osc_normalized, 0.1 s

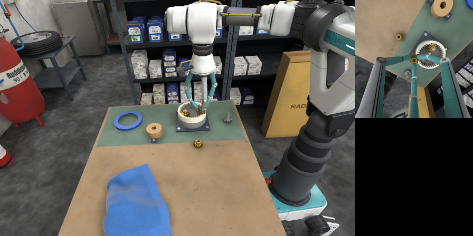R 450 -74 931, 0 0 -100, -4 -100 0, 20, tips 0 -15 199, 15 8 200, -14 9 200. Base. Camera 579 491 1374, -5 -76 -65, -99 12 -6

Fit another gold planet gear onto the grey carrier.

[0.033, -0.126, -0.002, 0.011, 0.000, -0.018, 0.94, 0.000, 0.000, 0.000, 0.000, 0.000, 0.000, 0.000, 0.000, 0.000, 0.000, 0.000, 0.000]
